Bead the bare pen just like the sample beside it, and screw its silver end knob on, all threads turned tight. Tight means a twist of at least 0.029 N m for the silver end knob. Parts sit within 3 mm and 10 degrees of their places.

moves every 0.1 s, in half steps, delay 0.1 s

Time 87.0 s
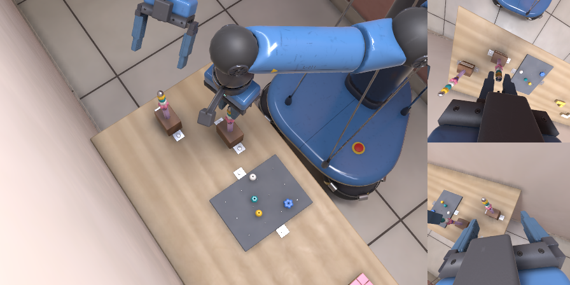C572 R467704361472572437409500541094e552685431 L504709334500600500581500442022e581665347

L500500500500392500500
L500500500500392500500
L500498500500392500500
L500500500500392500500
L500500500500392500500
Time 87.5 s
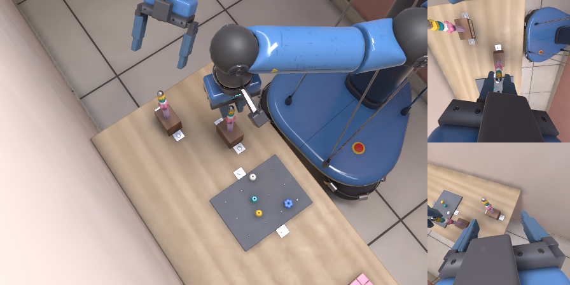C572 R467704361472572437409500541094e552685431 L504709334500600500591500541022e582665347

L502500501500392500500
L502498501500392500500
L500498500500392500500
L500500500500392500500
L500500500500392500500
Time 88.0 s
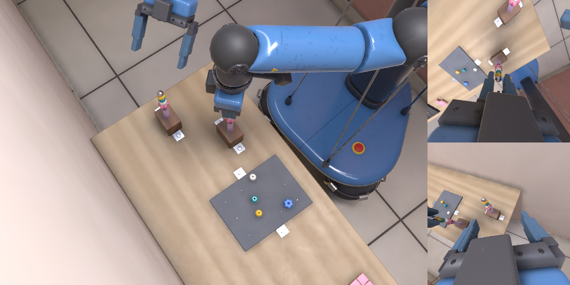C572 R467704361472572437409500541094e552685431 L504709334500600500510500599022e582665347

L500500500500392500500
L500498500500392500500
L501498498500392500500
L501500498502392501500
L502500501502392501500
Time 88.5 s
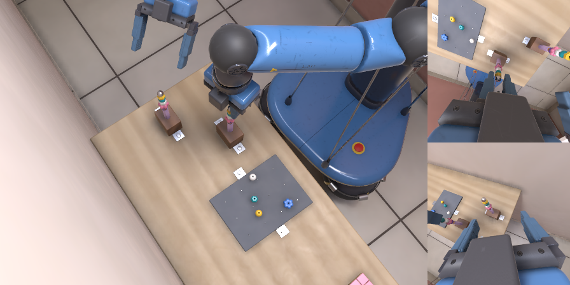C572 R467704361472572437409500541094e552685431 L504709334500600500419501559022e581665347

L502500501500392500500
L500500500500392500500
L500498500500392500500
L500498500500392500500
L500500500500392500500
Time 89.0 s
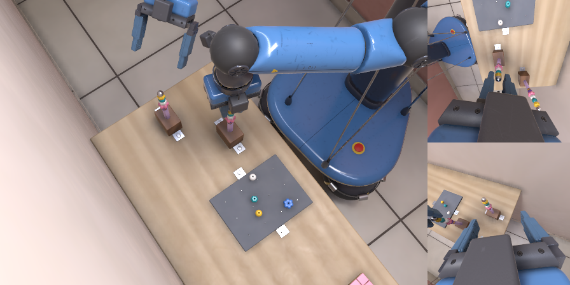C572 R467704361472572437409500541094e552685431 L504709334500600500408500460022e582665347

L500500500500392500500
L500498500500392500500
L502498501500400500500
L502500501500438500500
hold
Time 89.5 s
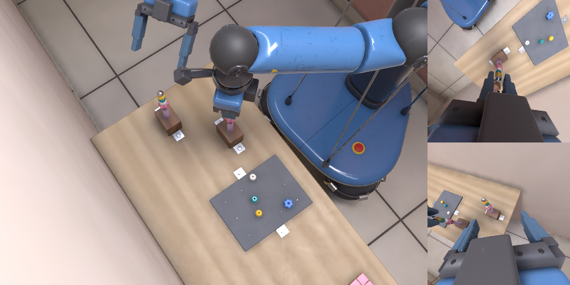C572 R467704361472572437409500541094e552685431 L504709334500600500486500401022e581665347

L500500500
L500500500500500500478
hold
hold
hold
hold
